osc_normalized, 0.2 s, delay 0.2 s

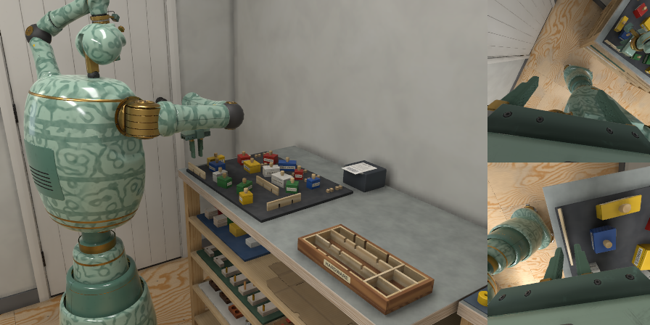R 463 -44 97, 1 -1 -100, 96 -28 1, 22. L 287 240 485, 10 0 -100, 1 -100 0, 110. Base. Camera -724 -1267 680, 72 60 -34, 63 -77 -1

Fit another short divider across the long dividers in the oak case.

[-0.005, 0.004, -0.004, -0.005, 0.001, -0.004, 0.60, 0.000, 0.000, 0.000, 0.000, 0.000, 0.000, -1.00, 0.000, 0.000, 0.000]
